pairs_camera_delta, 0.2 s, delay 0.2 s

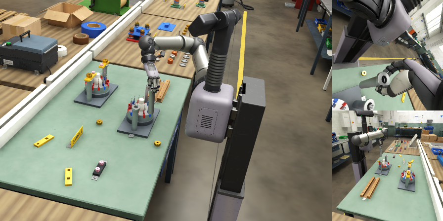R -59 -98 1621, -11 86 50, 37 51 -78, 34, tips 13 14 105, 20 61 105, 5 61 105, -9 36 47. Base. Camera 1000, 11 -85 -51

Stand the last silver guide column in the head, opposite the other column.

position x=-8 y=-84 z=+75 rotation rx=+0.2 ry=+1.5 rz=+0.9 grip=-15 thumb thumb_x=+0 thumb_y=+13 thumb_z=-2 index index_x=+0 index_y=-5 index_z=-1 middle middle_x=+0 middle_y=-6 middle_z=-1 ring ring_x=+0 ring_y=+0 ring_z=+0 | base forward=+0 left=+0 turn_left=+0.0
